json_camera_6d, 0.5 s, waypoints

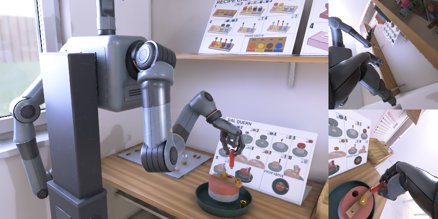R 260 161 1024, 5 99 12, 91 0 -42, 14, tips 17 32 124, 25 63 125, 6 62 124, -14 43 56. L -373 220 1260, 33 -51 79, -89 12 45, 96, tips 17 13 122, 29 -106 123, 6 -107 125, -18 -107 121. Base. Camera 614, 0 -97 -23
{"right": {"position": [0.260, 0.161, 1.024], "rotation": [0.414, -0.127, 0.901, 0.909, 0.002, -0.417], "gripper": 0.014, "thumb": [0.017, 0.032, 0.124], "index": [0.025, 0.063, 0.125], "middle": [0.006, 0.062, 0.124], "ring": [-0.014, 0.043, 0.056]}, "left": {"position": [-0.373, 0.220, 1.260], "rotation": [0.326, 0.849, 0.417, -0.887, 0.122, 0.446], "gripper": 0.096, "thumb": [0.017, 0.013, 0.122], "index": [0.029, -0.106, 0.123], "middle": [0.006, -0.107, 0.125], "ring": [-0.018, -0.107, 0.121]}, "base": [0.000, 0.000, 0.000]}

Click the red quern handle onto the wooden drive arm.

{"right": {"position": [0.278, 0.187, 1.000], "rotation": [0.531, -0.108, 0.840, 0.846, 0.019, -0.533], "gripper": 0.000, "thumb": [0.019, 0.049, 0.119], "index": [0.024, 0.052, 0.122], "middle": [0.006, 0.056, 0.121], "ring": [-0.013, 0.042, 0.056]}, "left": {"position": [-0.373, 0.220, 1.260], "rotation": [0.326, 0.848, 0.417, -0.887, 0.122, 0.446], "gripper": 0.096, "thumb": [0.017, 0.013, 0.122], "index": [0.029, -0.106, 0.124], "middle": [0.006, -0.107, 0.125], "ring": [-0.018, -0.107, 0.121]}, "base": [0.000, 0.000, 0.000]}
